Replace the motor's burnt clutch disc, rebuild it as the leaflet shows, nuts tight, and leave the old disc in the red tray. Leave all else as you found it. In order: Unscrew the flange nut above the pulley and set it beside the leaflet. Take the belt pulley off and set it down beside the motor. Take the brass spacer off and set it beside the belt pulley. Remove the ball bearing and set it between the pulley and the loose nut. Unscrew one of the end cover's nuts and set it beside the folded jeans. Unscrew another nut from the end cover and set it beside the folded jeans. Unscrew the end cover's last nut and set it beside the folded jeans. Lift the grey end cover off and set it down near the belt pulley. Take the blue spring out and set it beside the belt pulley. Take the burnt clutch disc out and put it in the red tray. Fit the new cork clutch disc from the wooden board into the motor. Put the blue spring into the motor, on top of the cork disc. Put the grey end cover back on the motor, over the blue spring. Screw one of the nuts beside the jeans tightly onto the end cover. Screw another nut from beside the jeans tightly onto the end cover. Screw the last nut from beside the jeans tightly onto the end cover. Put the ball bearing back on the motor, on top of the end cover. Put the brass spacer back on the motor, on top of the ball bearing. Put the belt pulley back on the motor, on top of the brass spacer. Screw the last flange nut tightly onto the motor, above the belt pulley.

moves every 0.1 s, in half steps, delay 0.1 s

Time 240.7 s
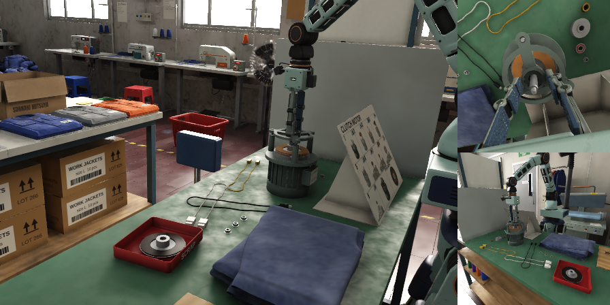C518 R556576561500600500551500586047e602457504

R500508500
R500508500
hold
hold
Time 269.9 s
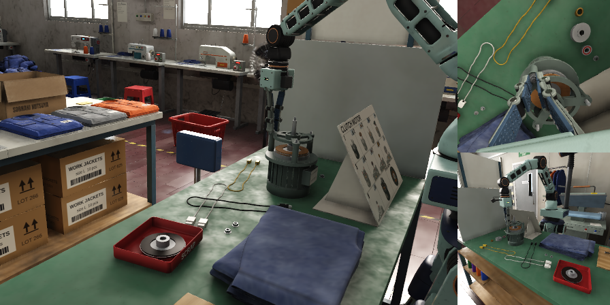C518 R540578570500600500582500557012e590468510

R497502501500602500500
R497502501500602500500
R497502501501598498500
R498502499501576498500
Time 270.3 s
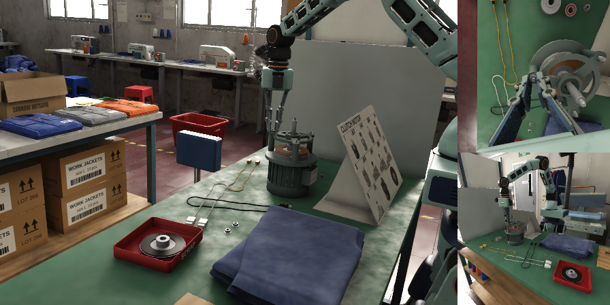C518 R540578570500600499599500485012e586469506

R498502499500554500500
R498502499500544500500
R498502499500542500500
R498502499500540500500e486508487
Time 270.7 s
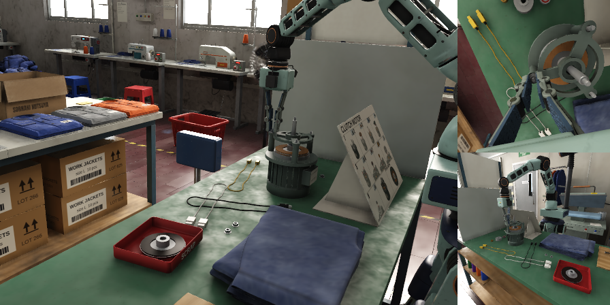C518 R540578570500600500585500448012e584471504

R498502499500538500500
R498502499500526500500
hold
hold
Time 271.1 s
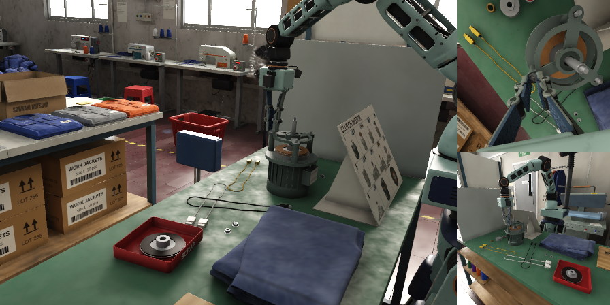C518 R540578570500600500573500431013e581472501

R500502500500502500510
hold
hold
hold
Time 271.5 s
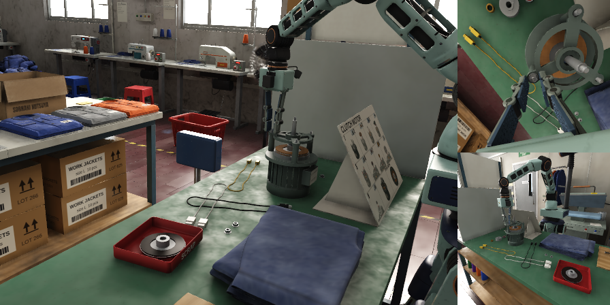C518 R540578570500600500572500431023e581472501

R502496501
R500480500500492500500
R498464499500484500500
R497462492500474500500
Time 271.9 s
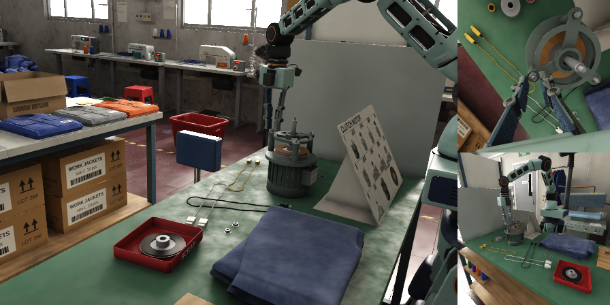C518 R540576570500600500575500434023e582471501

R495470487500464500500
R490482475500460500500
R488492470500462500500
R485498462500462500500
